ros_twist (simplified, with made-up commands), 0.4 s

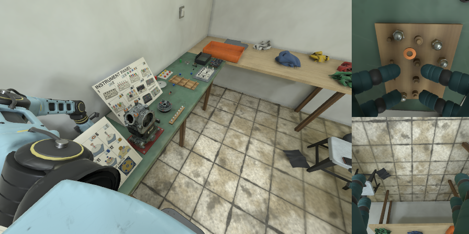R 419 -339 1138, 34 0 -94, 0 100 0, 112, tips 19 -66 131, 19 66 131, -19 66 131, -19 -66 131. L 217 668 820, -11 -2 -99, 9 -100 1, 21, tips 19 19 109, 19 -19 109, -19 -18 109, -19 18 109. Base. Head 31 49. Camera 119 42 1465, 56 34 -75, 52 -85 0

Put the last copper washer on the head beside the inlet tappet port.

right_twist: {linear: {x: 0.000, y: 0.000, z: 0.000}, angular: {x: 0.00, y: 0.00, z: 0.00}}
right_gripper: {position: 0.112}
right_thumb: {thumb_x: 0.000, thumb_y: 0.000, thumb_z: 0.000}
right_index: {index_x: 0.000, index_y: 0.000, index_z: 0.000}
right_middle: {middle_x: 0.000, middle_y: 0.000, middle_z: 0.000}
right_ring: {ring_x: 0.000, ring_y: 0.000, ring_z: 0.000}
left_twist: {linear: {x: -0.002, y: 0.000, z: -0.003}, angular: {x: 0.00, y: 0.00, z: 0.00}}
left_gripper: {position: 0.021}
left_thumb: {thumb_x: 0.000, thumb_y: 0.000, thumb_z: 0.000}
left_index: {index_x: 0.000, index_y: 0.000, index_z: 0.000}
left_middle: {middle_x: 0.000, middle_y: 0.000, middle_z: 0.000}
left_ring: {ring_x: 0.000, ring_y: 0.000, ring_z: 0.000}
cmd_vel: {linear: {x: 0.000, y: 0.000}, angular: {z: 0.000}}
head: {pan: 0.00, tilt: 0.00}
